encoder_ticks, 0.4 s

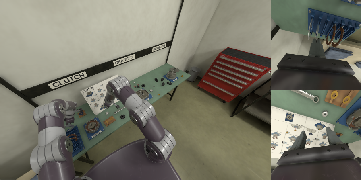R joints -15 51 8 92 -17 1 -8, 584 -47 170, 44 11 -89, -60 77 -20, 69. L joints 2 67 -1 76 137 -48 -48, 555 316 147, -3 50 -87, -98 -18 -7, 2. Torso joints 824. Base. Camera 16 -36 893, 61 -32 -72, -47 -88 0
1874,2626,2141,3099,1858,2063,1952,69,2067,2809,2036,2913,3612,1504,1501,2,824,0,0,2048

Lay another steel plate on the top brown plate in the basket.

1874,2626,2141,3099,1858,2064,1953,69,1973,2655,2116,3074,3407,1600,1874,0,824,0,0,2048
